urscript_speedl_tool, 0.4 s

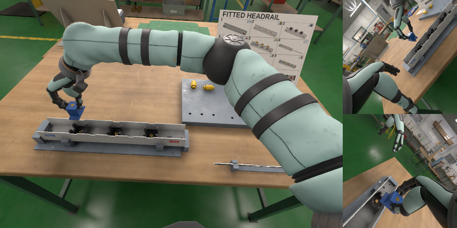R -264 345 316, 1 100 -1, -100 2 3, 22, tips 12 20 104, 20 55 106, 6 55 105. L -429 335 154, 0 100 0, -13 0 -99, 81, tips 13 10 103, 18 -89 104, 3 -90 105. Base. Head -18 42. Camera 467, 3 76 65, 100 -5 0

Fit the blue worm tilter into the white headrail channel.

speedl(in_tool([0.036, 0.176, 0.063, 0.00, 0.00, 0.00]), a=5) # right
rq_move(232) # right
set_thumb([0.004, 0.001, 0.000]) # right
set_index([0.000, 0.000, 0.000]) # right
set_middle([0.000, 0.000, 0.000]) # right
speedl(in_tool([-0.001, 0.001, 0.000, 0.00, 0.00, 0.00]), a=5) # left
rq_move(0) # left
set_thumb([0.000, 0.000, 0.000]) # left
set_index([0.000, 0.000, 0.000]) # left
set_middle([0.000, 0.000, 0.000]) # left
set_base([0.000, 0.000, 0.000])
set_head([0.00, 0.00])
